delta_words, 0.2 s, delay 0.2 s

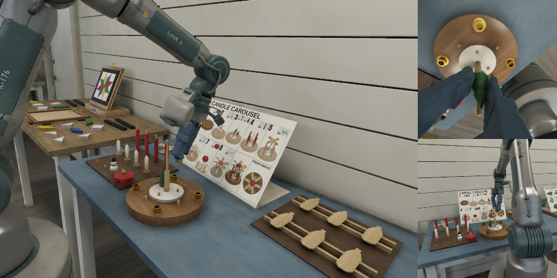R -66 267 671, -30 95 -9, -30 -18 -94, 21. Base. Camera 442, 2 31 95, 100 -7 0

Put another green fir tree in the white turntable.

R down 70 tipright 1 close 21 B500500500
